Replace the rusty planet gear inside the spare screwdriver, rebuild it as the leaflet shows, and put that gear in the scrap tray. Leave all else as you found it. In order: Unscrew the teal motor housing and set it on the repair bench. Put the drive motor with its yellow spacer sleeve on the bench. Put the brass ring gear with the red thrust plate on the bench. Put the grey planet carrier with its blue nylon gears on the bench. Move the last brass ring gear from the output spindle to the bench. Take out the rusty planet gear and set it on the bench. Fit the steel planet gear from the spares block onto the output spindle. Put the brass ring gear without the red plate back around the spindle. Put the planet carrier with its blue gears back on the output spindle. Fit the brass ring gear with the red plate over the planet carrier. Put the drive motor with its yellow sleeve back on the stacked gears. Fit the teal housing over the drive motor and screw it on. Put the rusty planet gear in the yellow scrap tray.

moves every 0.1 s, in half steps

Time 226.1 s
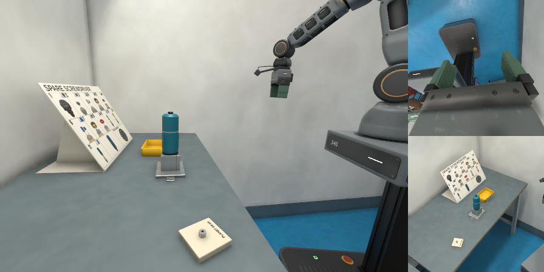C513 R585501462499600501506499600094e637410408

hold
B504500501
B513500505
B526500510
B540501516
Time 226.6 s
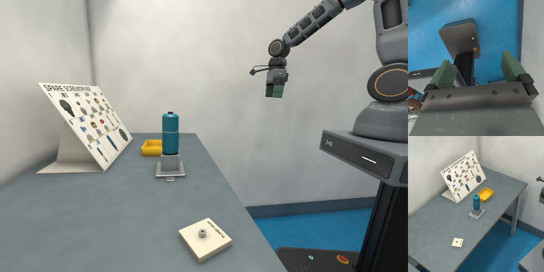C513 R576501461499600501504499600094e631410408

B551501520
B558501522
B563501523
B566502525
B564502524
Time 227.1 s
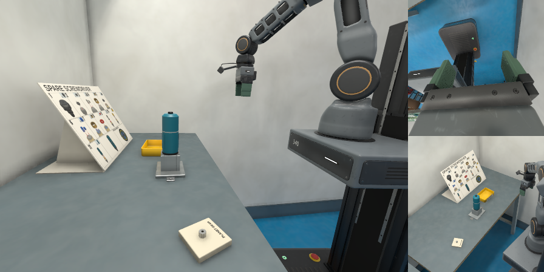C513 R539501453499600501495499600094e600410406

B560501522
B552501518
B543501515
B531500512
B517500505
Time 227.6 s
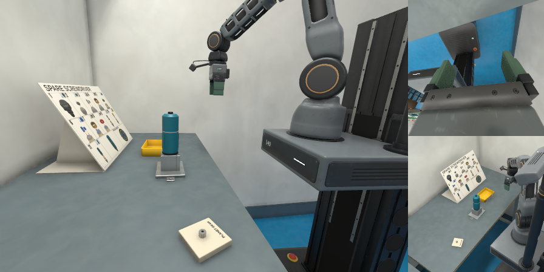C513 R513501447499600501490499599094e574410402

hold
hold
hold
hold
R495500491500504500486
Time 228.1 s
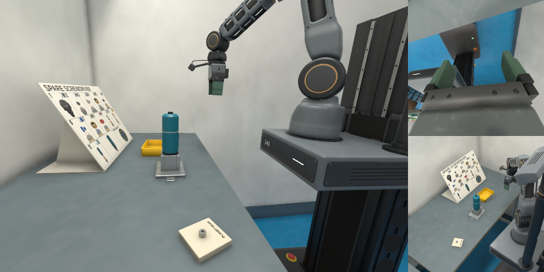C513 R513501446499600500490499599094e573410402

R486502479500508500500
R473500457500514500500
R461498440500520500500
R451496424500526500500
R446496415500530500500
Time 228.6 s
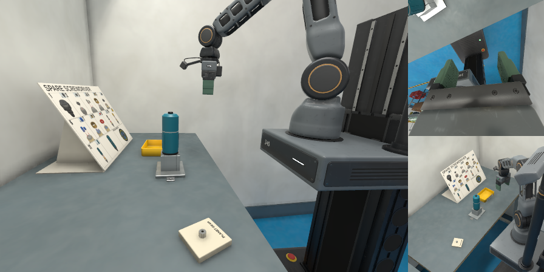C513 R504501432499600501507499600080e571410399

R444498413500532500500
R446498412500532500500
R444500410498532499500
R444502410498530499500
R443504412500530500500
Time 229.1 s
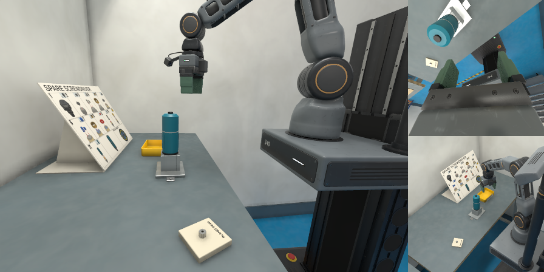C513 R489501408500600501535499594080e564412395

R444508413499530502500
R448514419499530502500
R453520428499526502500
R466524447500520500500
R480524468500512500500
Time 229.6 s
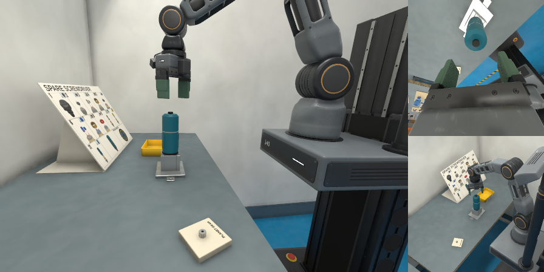C513 R478505390500600501555499584080e554416391

R490520487499506502500
R495512496
hold
R500502500
hold
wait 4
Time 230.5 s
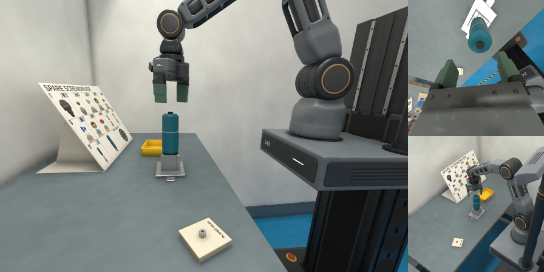C513 R477508389500600500556500583080e552417390

R496502507500508500500
R493504518500518500500
R491514524500528500500
R491522521500532500500
R493530515500534500500
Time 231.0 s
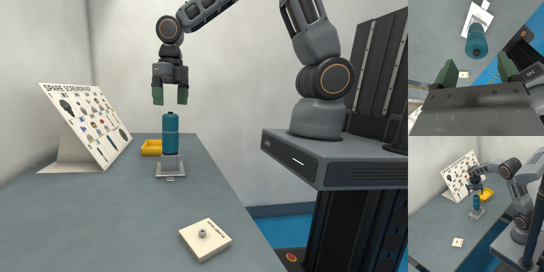C513 R476510393500600500568500574080e549418392

R496534507500534500500
R499540504500536500500
R499542502500538500500
R500540500500538500500
R500538500500536500500
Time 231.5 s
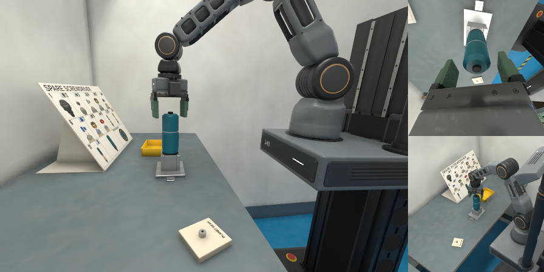C513 R475519394500600500588500548080e544421392

R500536500500532500500
R502534501500526500500
R500524500500514500500
R500514500
hold
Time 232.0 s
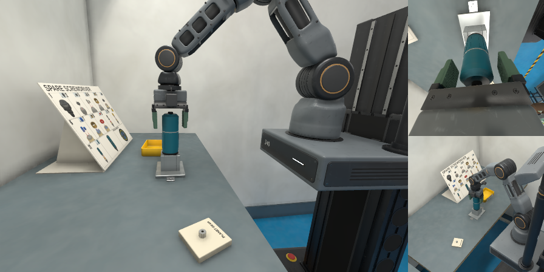C513 R475528394500600499596500527080e540424392

hold
R500500500500500500460
R500500500500500500460
R500500500500500500460
hold
R500500500500500500460
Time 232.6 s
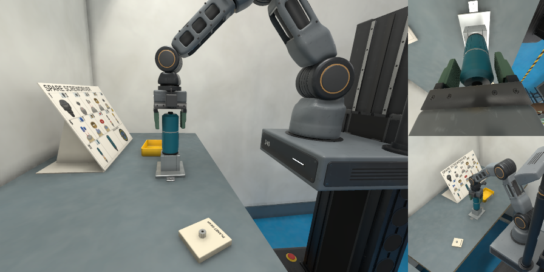C513 R475528394500600499596500527064e540424392

R500500500500500500460
R500500500500500500460
R500500500500500500460
R500500500500500500490
R500500500500500500490
R500498500500500500490
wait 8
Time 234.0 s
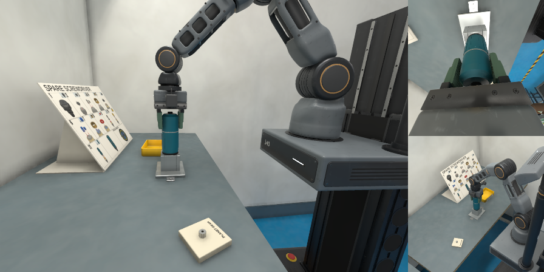C513 R475528394500600499596500527051e540424392

R500496500500458500500
R500496500500416500500
R500496500500396500500
R500496500500392500500
R500496500500394500500
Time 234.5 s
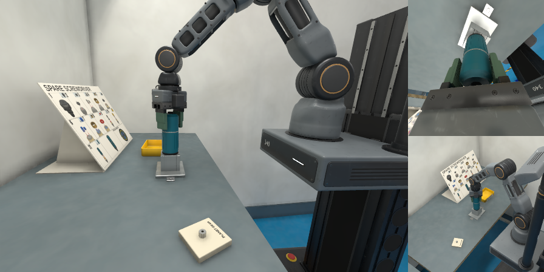C513 R475528394500600500558500581051e540424392

R500496500500394500500
R500496500500396500500
R500496500500396500500
R499496502500394500500
R499496502498396499500
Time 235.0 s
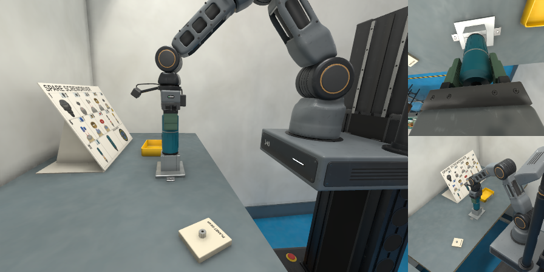C513 R475528394500600500468500595051e540424392

R500496500497396500500
R500496500499394502500
R500498500499396502500
R500496500500396500500
R500496500500394500500
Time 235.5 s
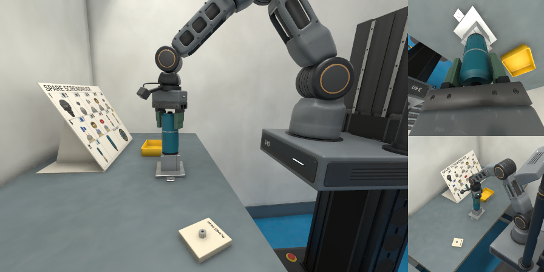C513 R475528394500600500404500529051e540424392

R500496500499396502500
R500496500499396502500
R500496500500396500500
R500496500500394500500
R500496500498396499500
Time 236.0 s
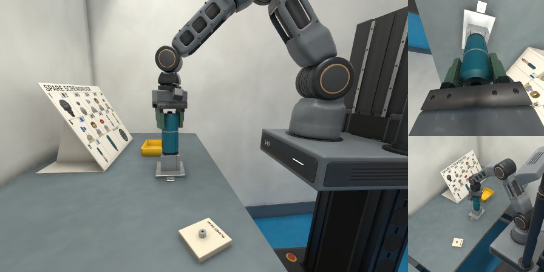C513 R475528394500600500421500438051e541424392

R500498500497396500500
R500498500499400502500
R500498500500438500500
R500498500500476500500
hold
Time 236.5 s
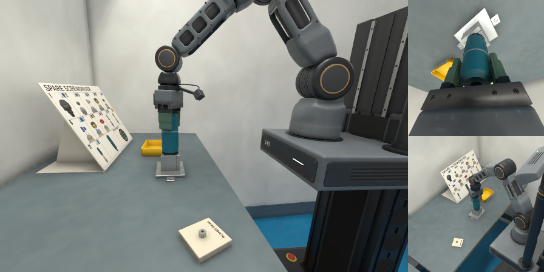C513 R475528394500600500475500403051e541424392

hold
R500498500500500500510
R500498500500500500507
hold
hold
R500498500
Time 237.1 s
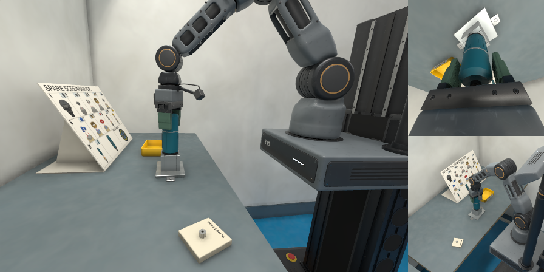C513 R475527394499600500476500403060e541424392

hold
R500500500500508500500
R500500500500548500500
R500500500500590500500
R500500500501610498500
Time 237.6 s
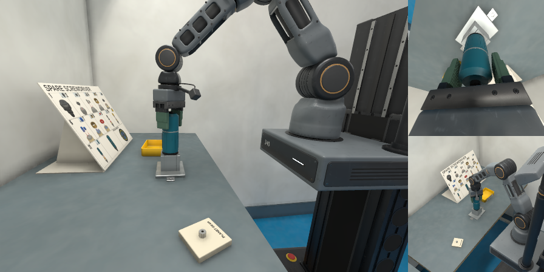C513 R475527394499600500445499416058e541424392

R500500500501614498500
R500500500502614501500
R500500500502614501500
R502500501500614500500
R500500500501616498500
